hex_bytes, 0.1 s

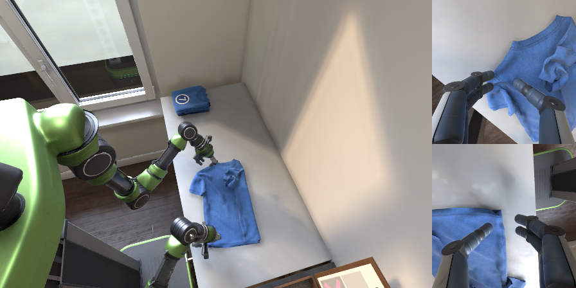R -35 1072 220, 0 100 0, -99 0 -15, 38, tips 0 -28 146, 12 26 147, -12 27 147. L -42 1042 582, 5 100 -3, 91 -6 -41, 32, tips 0 25 145, 12 -24 146, -12 -25 146. Base. Camera 1925, 0 83 56, 100 -1 0

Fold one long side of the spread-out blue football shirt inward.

800800800800800800B348008008008008008008008008008018AF8417DC7FE7F6D02800800800800800800800800800800800800
